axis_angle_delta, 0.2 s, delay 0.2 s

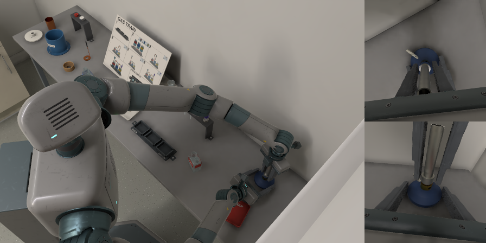R 731 136 866, 81 42 -42, 46 -89 0, 89. L 737 137 908, 0 0 -100, 31 -95 0, 37. Base. Camera 251 -471 2207, 10 58 -81, 99 -16 1

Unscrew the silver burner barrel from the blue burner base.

right position: -0.1 0.0 -0.1; rotation: -0.33 0.94 0.02 0.3; gripper: 7.9
left position: 0.1 0.0 0.0; rotation: 0.00 0.01 -1.00 20.4; gripper: 0.0
base: 0.0 0.0 0.0
